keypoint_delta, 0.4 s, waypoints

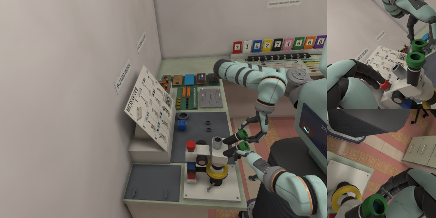R 235 577 540, -72 68 14, 49 64 -59, 29, tips 12 18 104, 17 59 105, 3 60 105. L 184 556 381, -22 89 41, 40 47 -79, 54, tips 12 -6 105, 17 -73 105, 3 -73 105. Base. Camera 1681, -8 62 78, 99 12 0

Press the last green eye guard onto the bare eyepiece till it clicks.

R493505510505511483492491503t504534486i500477492m501488496 L499500501503502496499498503t500500500i500500500m500500500 B500500500
